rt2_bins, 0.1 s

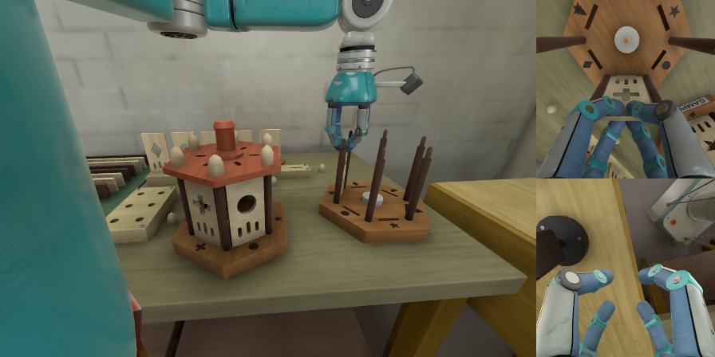R 422 -285 234, -1 -1 -100, 5 100 -1, 39, tips 0 -26 123, 26 0 123, 0 26 123, -26 0 123. L 519 294 137, 2 0 -100, -36 -93 -1, 5, tips 0 11 122, 11 0 122, 0 -8 122, -8 0 123. Base. Head 52 24. Camera 156 71 251, 56 72 -42, 78 -62 -2

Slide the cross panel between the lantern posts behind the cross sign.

0 128 128 128 128 128 128 176 128 128 128 128 128 128 128 128 128 128 128 128 128 128 128 128 128 128 255 128 128 128 128 128 128 128 128 128 128 128 128 128 128 128 128 128
